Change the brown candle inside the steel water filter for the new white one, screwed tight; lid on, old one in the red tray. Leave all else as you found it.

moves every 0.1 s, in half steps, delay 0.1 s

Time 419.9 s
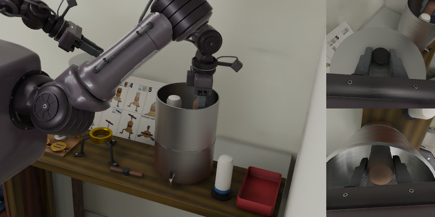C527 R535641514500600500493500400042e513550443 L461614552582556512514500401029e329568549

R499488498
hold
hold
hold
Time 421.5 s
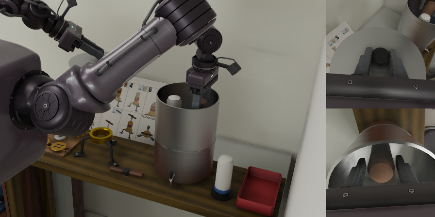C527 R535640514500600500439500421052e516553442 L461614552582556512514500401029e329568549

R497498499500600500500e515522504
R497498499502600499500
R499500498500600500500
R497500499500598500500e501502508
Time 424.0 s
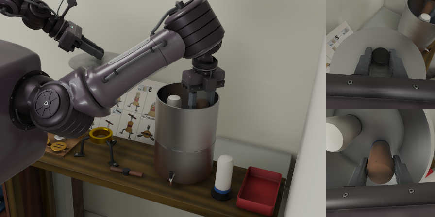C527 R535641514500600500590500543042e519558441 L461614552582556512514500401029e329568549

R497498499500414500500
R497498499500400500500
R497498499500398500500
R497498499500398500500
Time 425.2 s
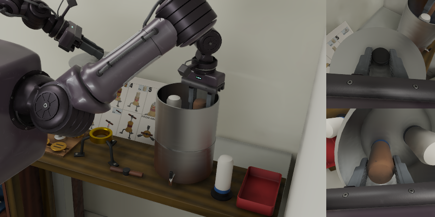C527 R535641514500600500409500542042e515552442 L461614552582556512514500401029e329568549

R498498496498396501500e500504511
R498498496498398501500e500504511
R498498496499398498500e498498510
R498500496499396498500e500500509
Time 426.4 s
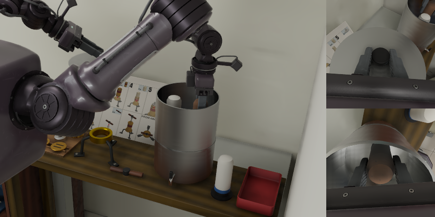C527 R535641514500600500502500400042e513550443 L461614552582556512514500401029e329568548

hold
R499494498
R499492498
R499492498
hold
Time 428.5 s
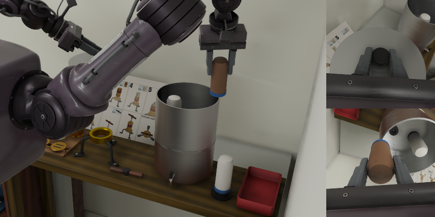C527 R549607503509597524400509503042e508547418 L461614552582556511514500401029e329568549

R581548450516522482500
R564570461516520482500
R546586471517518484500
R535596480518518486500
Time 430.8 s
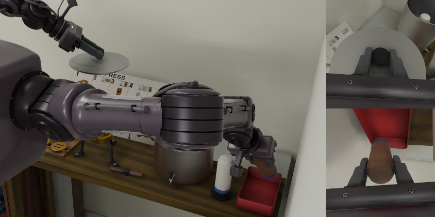C527 R578663488548575546416524548042e517579393 L461614552582556512514500401029e329568549

R499518498507490512500
R500526496510488518500
R500528496510488518500
R500530496507492510500
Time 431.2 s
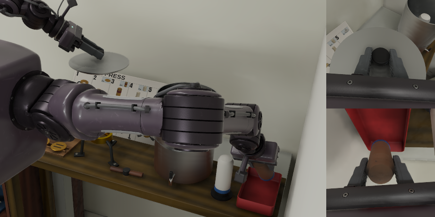C527 R578668488536576553410512543042e518581393 L461614552582556512514500401029e329568549

R498530494504496505500
R492526486
R490522478
R487530475498500501508
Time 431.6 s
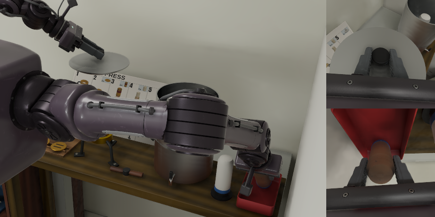C527 R578674486532575557409508540043e518581393 L461614552582556512514500401029e329568549

R489536479
R492536482
R493534483
R495530489
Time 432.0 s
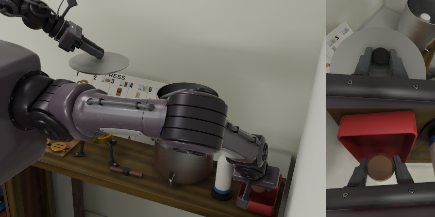C527 R577681482531576557409508540043e519582394 L461614552582556512514500401029e329568549

R496530491498500501510
R498520494498500501507
hold
hold
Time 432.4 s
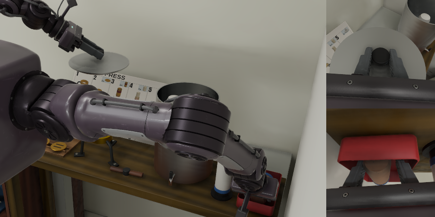C527 R577686481531576557409507540053e520584394 L461614552582556512514500401029e329568549

hold
hold
hold
hold
R493468490
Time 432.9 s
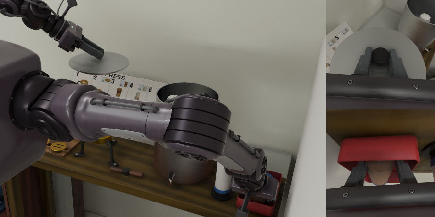C527 R577686481531576557409508540050e520584394 L461614552582556512514500401029e329568549

R488438483497500499518
R483412481494498501500
R480400485489496505500
R482394493478496510500
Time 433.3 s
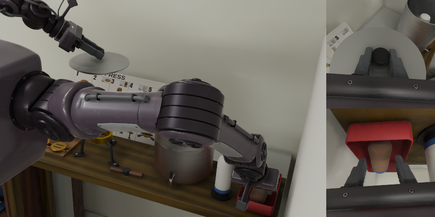C527 R574672477531578554408509539058e513571391 L461614552582556512514500401029e329568549

R482398499471494513500
R476412506467494514500
R468432512466494517500
R457458516464494518500
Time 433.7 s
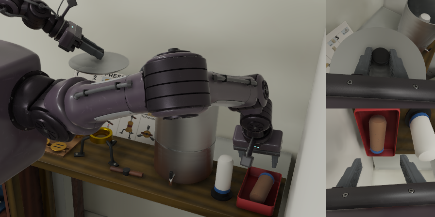C527 R570652478521591537406508533068e512563396 L461614552582556512514500401029e329568549

R448480520464494518500
R441498525467494519500
R439508526469496518500
R449510522473496514500
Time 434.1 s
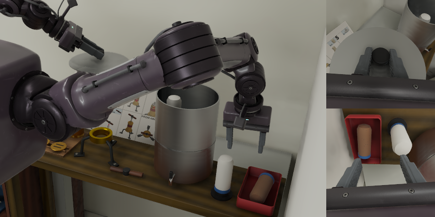C527 R561648482509598515404504528068e515558410 L461614552582556512514500401029e329568549

R459508516481496511500
R476504506490498507500
hold
R497498499
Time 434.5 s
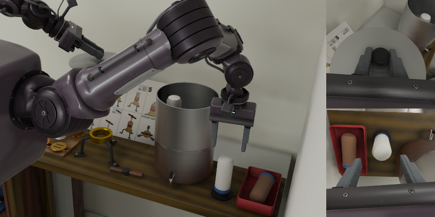C527 R552651486500600499403500526068e516554423 L461614552582556512514500401029e329568549

hold
R497502499500500500497
R497522497
R496544495
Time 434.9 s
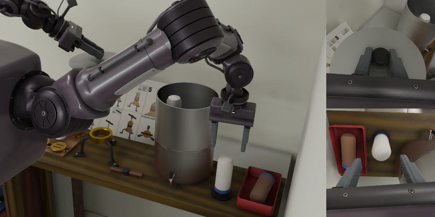C527 R552651486500600500403500526068e517555424 L461614552582556512514500401029e329568549

R496554495
R497554499
R497546499
R497536499
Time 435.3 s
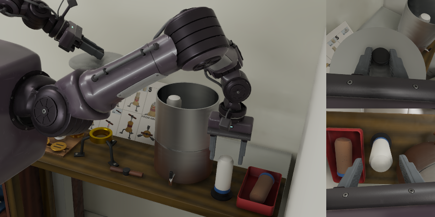C527 R552664485500600499403500526065e520559426 L461614552582556512514500401029e329568549

R497526499502500499500
R497516499502500499467
R497506499
R497500499
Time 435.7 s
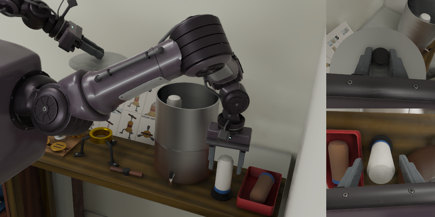C527 R552669485500600500403500526065e522561426 L461614552582556512514500401029e329568549

hold
hold
hold
hold
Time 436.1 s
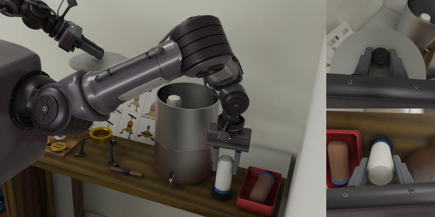C527 R552669485500600500403500526042e522561426 L461614552582556512514500401029e329568549

hold
R497474499
R499446498
R498420496
R498404494
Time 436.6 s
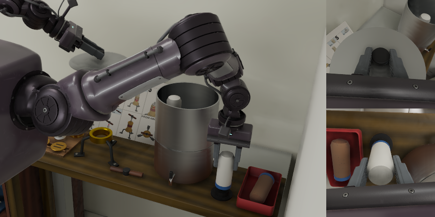C527 R552662485500600500403500526042e519557424 L461614552582556512514500401029e329568548

R498396496
R500394496500498500500
R499394494504488498500
R499396492509476496500e471478473
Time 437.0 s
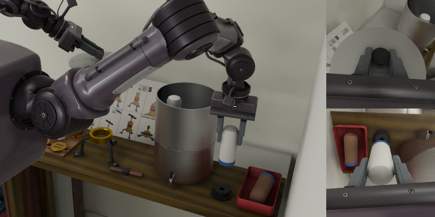C527 R552640484500600501403500524042e511548420 L461614552582556512514500401029e329568549

R496402486516454491500e473490448
R494406485522432486500
R492408486524424481500
R490412491523422477500
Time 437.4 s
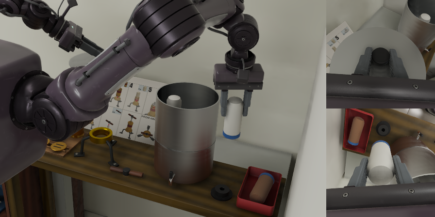C527 R552619482505599516402508484042e503547405 L461614552582556511514500401029e329568549

R481428511518420477500e482510458
R472448532512420477500e497508482
R466472556506420478500
R456488576501418478500
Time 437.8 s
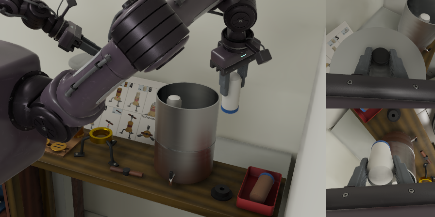C527 R548606484507595531425526439042e500548399 L461613552582556512514500401029e329568549

R450500585498418479500
R451504582498422481500
R458502568500436485500
R469500550502454490500
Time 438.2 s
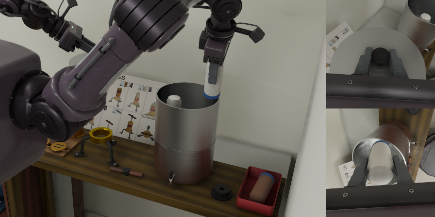C527 R538606504501594533485533407042e500542411 L461614552582556512514500401029e329568549

R482498525502476495500
R493498505501492497500
hold
hold
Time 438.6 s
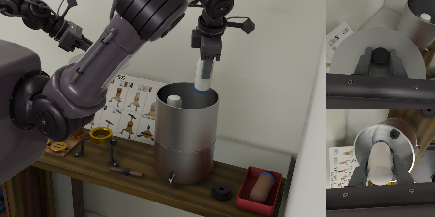C527 R535606509499594534501534406042e500541413 L461614552582556512514500401029e329568549

R497516503492506501500
R498538510479510502500e515494561
R500556515470514502500e525500587
R499566518467518504500e527508602
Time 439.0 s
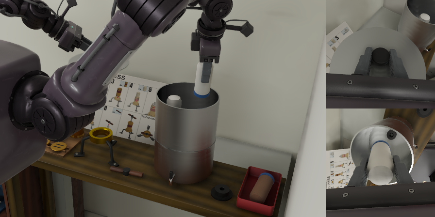C527 R535612510500597524496524403042e503540424 L461613552582556512514500401029e329568549

R497572514468518501500e531522602
R496574511472514501500e534534590
R495568504485508500500e532534558
R497558499496502500500e531532526
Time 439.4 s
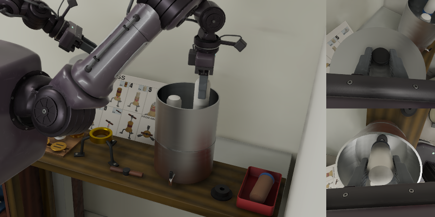C527 R535629514500600501484501401042e509546442 L461614552582556511514500401029e329568548

R496538495500500500500e526528510
R498522496e518522507
R497516499
R497516499
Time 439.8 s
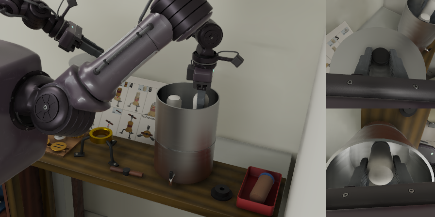C527 R535638514500600500484500401042e514551442 L461614552582556512514500401029e329568548

R497516499
R497514499
R497508497
R497504497
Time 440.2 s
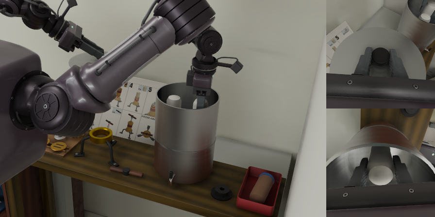C527 R535641514500600500484500401042e514552442 L461613552582556512514500401029e329568548

hold
hold
R497504497500546500500
R497504497500590500500
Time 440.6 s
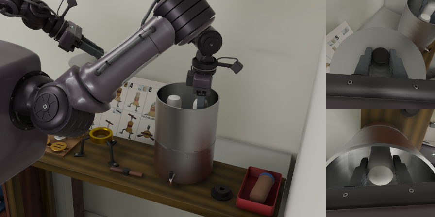C527 R535641514500600500470500404042e515552442 L461614552582556512514500401029e329568548

R497504497500606500500e519524505
R497504497500608500500
R497504499500608500500
R497504499500608500500
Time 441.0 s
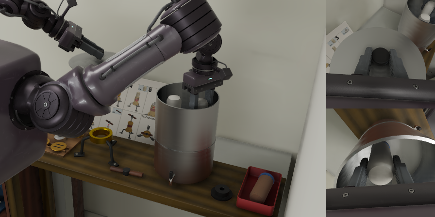C527 R535641514500600500411500455042e518556441 L461614552582556512514500401029e329568549

R499504498500608500500e505508507
R499504498500608500500
R499504498500608500500e500502509
R500504500500608500500
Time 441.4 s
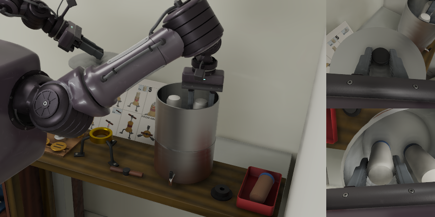C527 R535641514500600500406500533042e519557441 L461614552582556512514500401029e329568549

R500504500500610500500e501502508
R500504500500610500500
R501504497500608500500e501504506
R501504497500608500500e496498506
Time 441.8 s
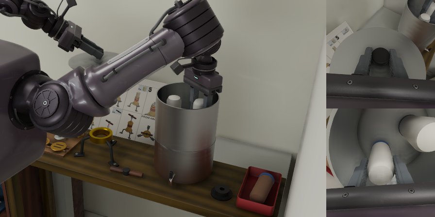C527 R534641514500600500451500587042e519558442 L461614552582556512514500401029e329568549

R501504497500608500500
R501504497500608500500e501500506
R501504497500608500500
R501504497500608500500e501502506
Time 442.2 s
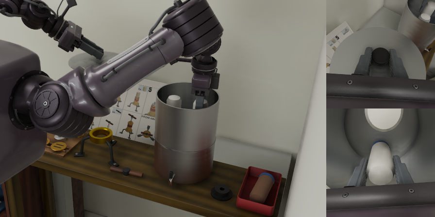C527 R534641514500600500539500592042e519558442 L461613552582556512514500401029e329568549

R501504497500608500500
R500504496500608500500e502504504
R500504496500610500500e498498505
R500504496499610498500
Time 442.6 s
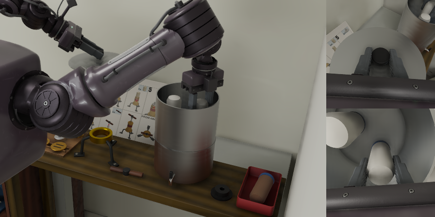C527 R535641514500600500594500535042e519558442 L461614552582556512514500401029e329568549

R500504496499608498500e500500504
R500504496499608498500
R499504494499608498500e500500504
R499504494499608498500e498498505
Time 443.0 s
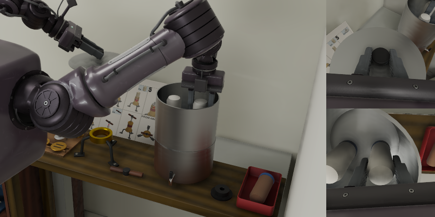C527 R535641514500600500590500456042e519558441 L461614552582556512514500401029e329568549

R498504494499608498500
R498504494499602498500
R498504494499564498500
hold
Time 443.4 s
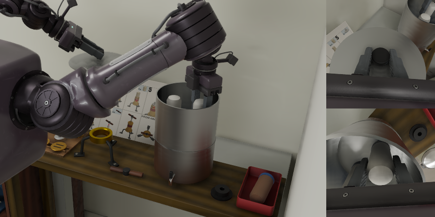C527 R535641514500600500543500410042e520559441 L461614552582556512514500401029e329568549

R498504496499504498500
hold
R498504496499502498510
hold
R498502496499498498500
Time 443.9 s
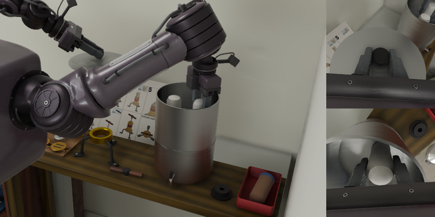C527 R535641514500600500541500409042e520559441 L461614552582556512514500401029e329568549

R498500496
R497496497500492500500
R497494497500456500500
R497496497500418500500
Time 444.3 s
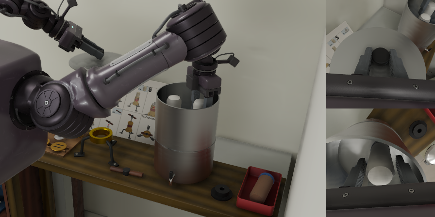C527 R535642514500600500548500412052e520559441 L461614552582556512514500401029e329568549

R497498499500402500500
R499498498500398500500
R499498498500398500500
R499498498500398500500
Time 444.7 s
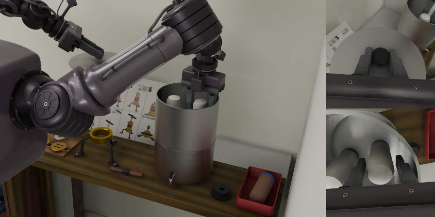C527 R535641514500600500595500468052e517555442 L461614552582556512514500401029e329568548

R497498499500396500500
R497498499500396500500e496496506
R497498499500398500500
R499500498500398500500e502504506
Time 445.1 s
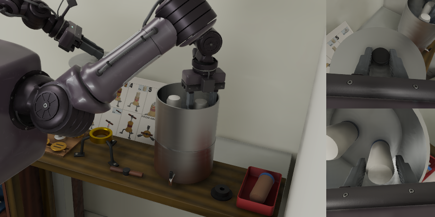C527 R535641514500600500590500544052e515552442 L461614552582556512514500401029e329568549

R497498497502398499500
R498498496500398500500e503506503
R497496499500396500500
R497500499500398500500e501504508
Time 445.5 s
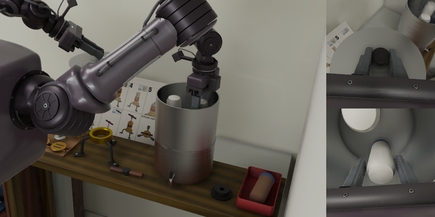C527 R535641514500600500533500595052e515553442 L461614552582556512514500401029e329568548

R497498499500398500500
R498498496500398500500e502504506
R499496498500396500500
R499500498500398500500e504506505
